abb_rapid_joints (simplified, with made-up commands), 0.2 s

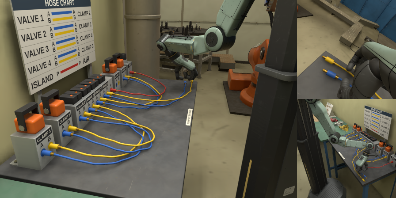R joints -17 17 70 -33 -106 135, 544 7 34, 16 -8 -98, -47 -88 0, 12, tips 23 35 129, 23 78 131, 8 53 90, -13 48 79. Torso joints 830. Base. Camera -587 653 462, 86 -32 -39, -35 -94 0
MoveAbsJ [-16.9,16.7,69.7,-32.9,-105.8,134.7], v10, fine, tool0;
g_MoveTo 12.0;
Set_thumb [22.6,34.5,128.8];
Set_index [23.2,78.4,130.6];
Set_middle [8.2,52.8,89.8];
Set_ring [-13.2,48.4,79.4];
Set_torso [830.1];
Set_base [0.0,0.0,0.0];

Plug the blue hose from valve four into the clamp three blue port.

MoveAbsJ [-16.2,18.2,66.2,-32.9,-103.8,135.2], v80, fine, tool0;
g_MoveTo 12.4;
Set_thumb [23.4,34.5,129.0];
Set_index [23.2,78.3,130.6];
Set_middle [8.2,52.4,89.5];
Set_ring [-13.2,48.4,79.5];
